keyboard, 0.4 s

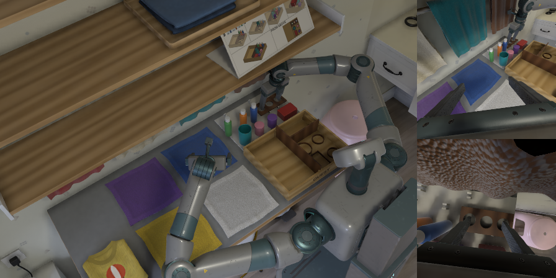R 162 1555 1462, -12 98 17, 82 0 57, 90. L -105 1359 1013, 4 70 72, 100 0 -6, 128. Base. Camera 1588, -7 78 63, 100 8 0

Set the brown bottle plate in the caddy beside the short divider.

R> a1 f8 w2
